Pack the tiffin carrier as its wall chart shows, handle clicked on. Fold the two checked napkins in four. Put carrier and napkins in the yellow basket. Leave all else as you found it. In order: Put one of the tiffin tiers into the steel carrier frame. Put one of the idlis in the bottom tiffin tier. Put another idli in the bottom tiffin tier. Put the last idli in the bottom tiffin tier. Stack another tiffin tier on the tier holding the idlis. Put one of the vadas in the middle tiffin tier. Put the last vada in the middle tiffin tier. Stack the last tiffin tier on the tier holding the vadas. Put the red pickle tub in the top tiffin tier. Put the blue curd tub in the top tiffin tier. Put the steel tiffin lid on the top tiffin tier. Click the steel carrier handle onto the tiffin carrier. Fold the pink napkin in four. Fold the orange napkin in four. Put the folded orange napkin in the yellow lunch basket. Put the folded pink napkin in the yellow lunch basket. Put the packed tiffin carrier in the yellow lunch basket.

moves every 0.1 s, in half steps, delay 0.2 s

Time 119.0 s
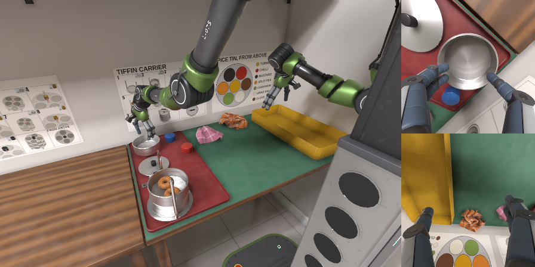C530 R589583466493598516417503445126t500425646i512574647m488574647e633553385 L424617458500600500417500556069t500544645i512458647m488457646e493538385

L502548497
L501558498
L501562498
L501556498
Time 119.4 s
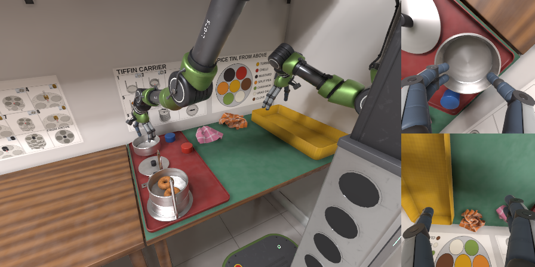C530 R589583466493598516417503445126t500425646i512574647m488574647e633553385 L424622458500600500418500557069t500544645i512458647m488457646e492537386

L501544498
L504528498
hold
hold
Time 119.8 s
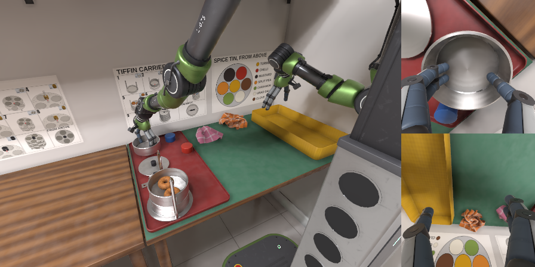C530 R588583466493598516417503445126t500425646i512574647m488574647e633553385 L423631458500600500418500557069t500544645i512458647m488457646e487532392

hold
hold
hold
hold
L501496498
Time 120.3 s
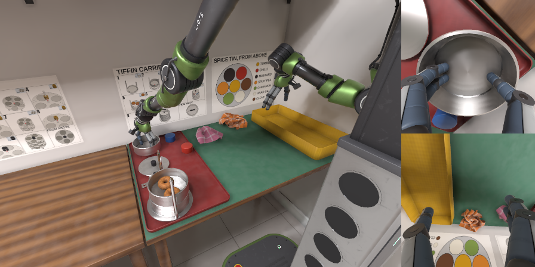C530 R589583466493598516417503445126t500425646i512574647m488574647e633553385 L424633458500600500418500557069t500544645i512458647m488457646e486530393

L502494497
hold
hold
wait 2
Lt500508500i500492500m500492500
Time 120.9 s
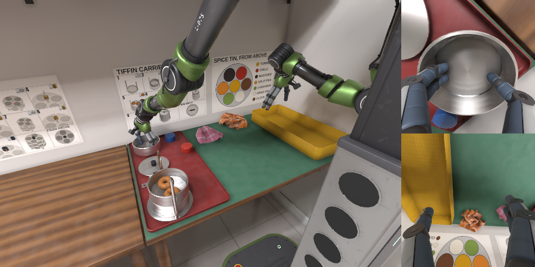C530 R589583466493598516417503445126t500425646i512574647m488574647e633553385 L424633458500600500418500557069t500544645i512458647m488457646e486531393

Lt500510500i500490500m500491500
hold
Lt500505500m500495500
Lt500506500i500495499m500494500
Li500494499m500494500
Lt500507500m500493500
Lt500508499i500493499m500493499
Lt500509499
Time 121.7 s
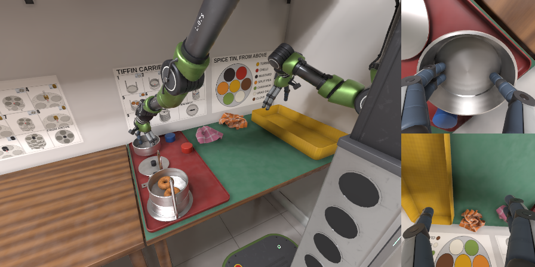C530 R589583466493598516417503445126t500425646i512574647m488574647e633553385 L424633458500600500418500557081t500549646i512451647m488451648e486531392

Li500492498m500493498
Lt500510498i500491498m500492498
Lt500511498m500491498
Li500490498
Lt500512497i500489498m500490498
Lt500513497
Lt500514497i500488498m500489498
Lt500515497i500487498
Lt500516497m500488498
Lt500517497i500486498m500487498
Lt500518497m500487497
Lt500519497i500485497m500487497
Lm500486497
Lt500520496i500484497m500485497
Lt500520496
Lt500521495i500483496m500484496
Lt500522495m500483496
L501496498i500483496
L501492498t500523494i500482495m500482496
L501486498i500481495m500481496
L501478498t500524494
L503472499t500525494i500480495m500480496
L503466499i500479495m500480496
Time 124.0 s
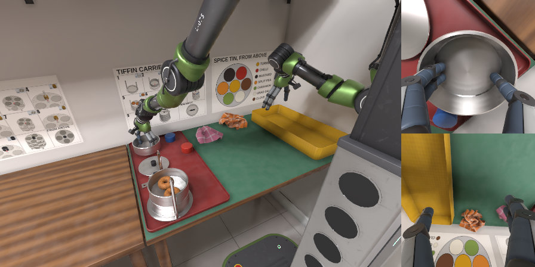C530 R588583466493598516417503445126t500425646i512574647m488574647e633553385 L424632458500600500418500557081t500550646i512451647m488451647e487531392

L504466498t500526493m500479495
L503472499t500527493i500478495
L504480498t500528493m500479495
L501488498i500477494
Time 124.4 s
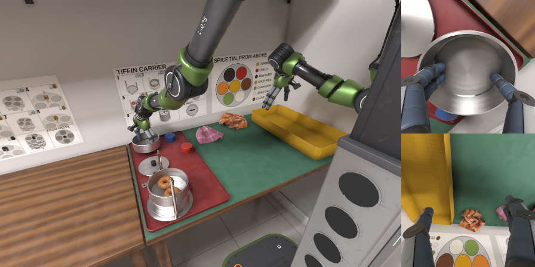C530 R589583466493598516417503445126t500425646i512574647m488574647e633553385 L424628458500600500418500557082t500550646i512451647m488450647e489535389

L501492498t500529492i500477494m500478494
Lt500529492i500476494
Lt500530492m500477494
Lt500531491i500475493
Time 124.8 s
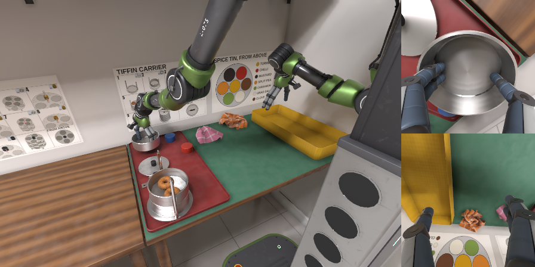C530 R589583466493598516417503445126t500425646i512574647m488574647e633553385 L424626458500600500418500557082t500550646i512451647m488450647e491536388

Lm500476494
L503486495500496500500i500474493
L507464488500488500500m500475493
L513438480500478500500
L519412469499470502500t500532491i500473492m500474493
L523400458499464502500
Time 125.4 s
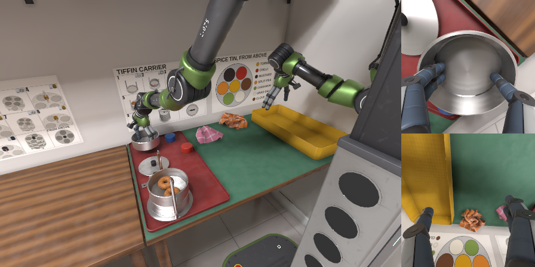C530 R588583466493598516417503445126t500425646i512574647m488574647e633553385 L424624458500600500416500555082t500550646i512451647m488451647e492537386

L528398447500460500500i500472492
L534406436500458500500m500473492
L539416425500456500500i500471492
L544426417498456499500i500471491
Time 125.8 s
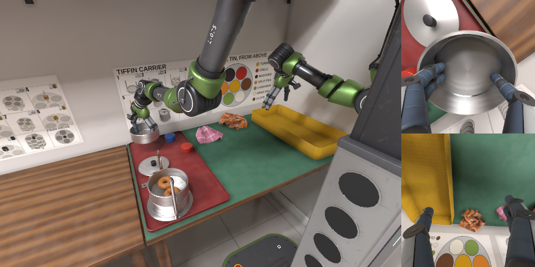C530 R589583466493598516417503445126t500425646i512574647m488574647e633553385 L427609452499600500408499538082t500550646i512451647m488450647e499543379

L546436409498456499500i500470491m500472492
L548440405498456499500
L549444404498456499500
L551446402498456499500i500470490m500471491
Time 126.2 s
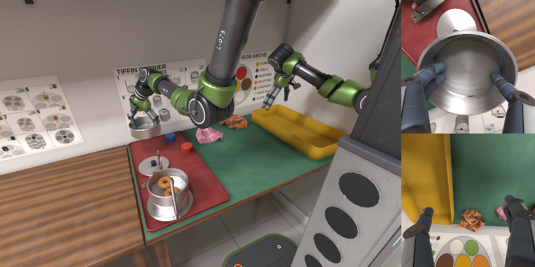C530 R589583466493598516417503445126t500425646i512574647m488574647e633553385 L434597439499600500401499514083t500550646i512450647m488450647e507548370

L552450400498456499500t500533491i500469490
L551456398498456499500
L552462396498456499500m500471491
L551472393498456499500i500469490
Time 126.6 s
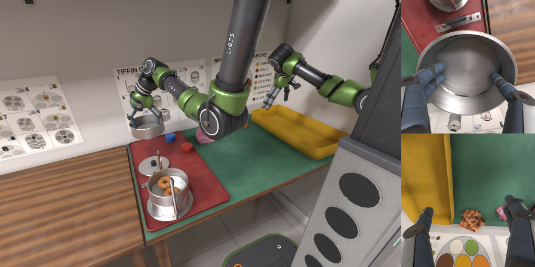C530 R589583466493598516417503445126t500425646i512574647m488574647e633553385 L442588423499600500401500489083t500549646i512450647m488449647e514551361

L552482391500456500500
L551490390500456500500
L552496389498458499500
L551500390498458499500t500533490
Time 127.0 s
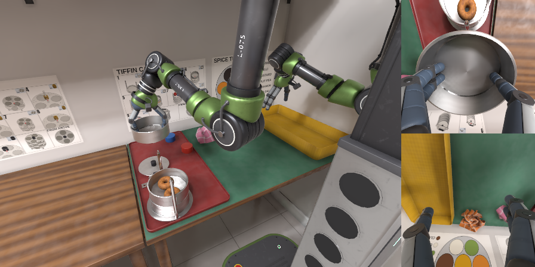C530 R589583466493598516417503445126t500425646i512574647m488574647e632553385 L450583406500600501406500465083t500549647i512449647m488449647e522553351

L551502393498456499500m500471490
L549502396498458499500
L548504398498462499500i500468489
L542506408498468499500
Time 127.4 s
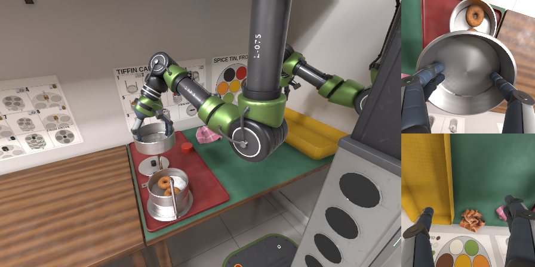C530 R589583466493598516417503445126t500425646i512574647m488574647e632553385 L458582388500600501418500443083t500549647i512449647m488449647e532553341

L533508427500474500500
L523508451500482500500
hold
Lm500471491
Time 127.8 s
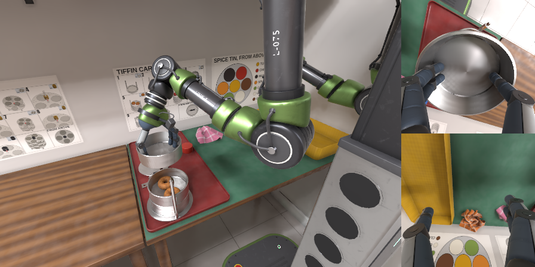C530 R589583466493598516417503445126t500425646i512574647m488574647e632553385 L465584373500600500431500428083t500548647i512448647m488449647e542551334

L502500497i500469490
hold
hold
hold
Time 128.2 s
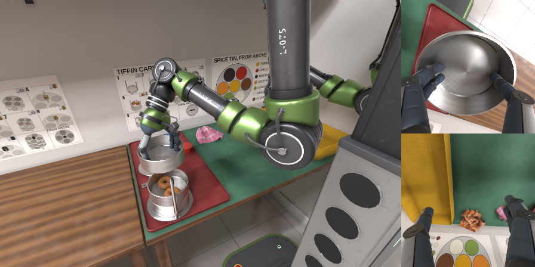C530 R589583466493598516417503445126t500425646i512574647m488574647e632553385 L467584370500600500434500425083t500548647i512448647m488449647e545550332

Lm500471491
hold
L501500498
Lm500471491
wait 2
Lm500471491
L501504498
L503508499
L503512499
L503512499
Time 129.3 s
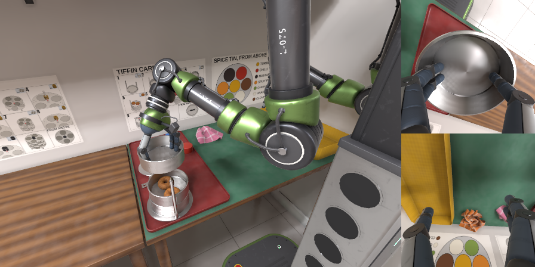C530 R589583466493598516417503445126t500425646i512574647m488574647e632553385 L467585370500600500434500425083t500548647i512448647m488448647e545550332

L503512499
L503512499500498500500
L501514498
L501514498
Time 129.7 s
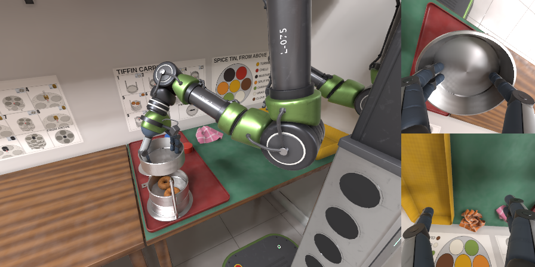C530 R589583466493598516417503445126t500425646i512574647m488574647e632553385 L467587370500600500434500425083t500548647i512448647m488448647e545550332

L501514498
L501512498m500472491
L501512498
L501514498
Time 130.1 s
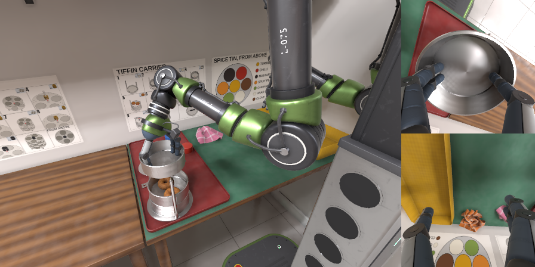C530 R589583466493598516417503445126t500425646i512574647m488574647e632553385 L467590370500600500435500424083t500548647i512448647m488448647e546550332

L501514498
L501514498
L501512498
L501514498i500470490
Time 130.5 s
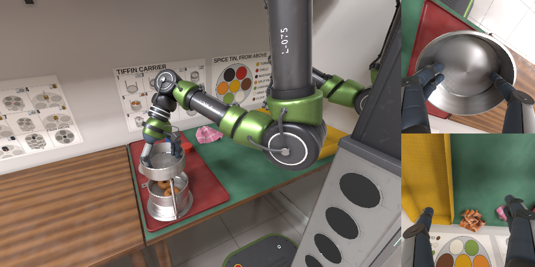C530 R589583466493598516417503445126t500425646i512574647m488574647e632553385 L467592370500600500434500424083t500548647i512448647m488448647e546550331

L501514498
L502514497t500535490m500472492
L501512498
L501512498
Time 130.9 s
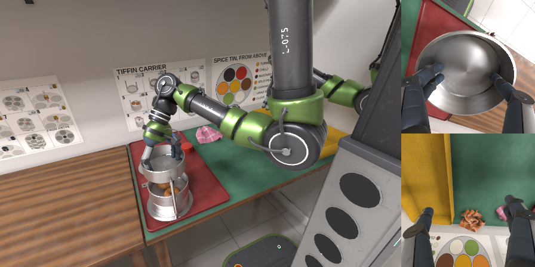C530 R589583466493598516417503445126t500425646i512574647m488574647e632553385 L467595370500600500434500424083t500548647i512448647m488448647e546550331

L501514498m500473491
L503514499
L503514499
L501512498
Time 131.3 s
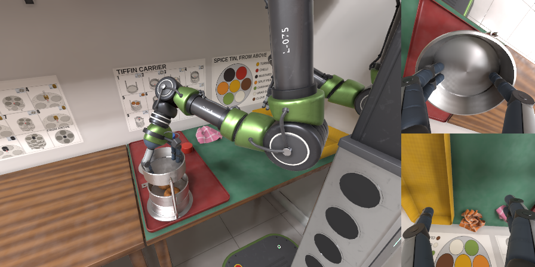C530 R589583466493598516417503445126t500425646i512574647m488574647e632553385 L467597370500600500435500424083t500548647i512448647m488447647e547550331

L501512498m500473491
L501514498
L501514498
L501514498m500473492
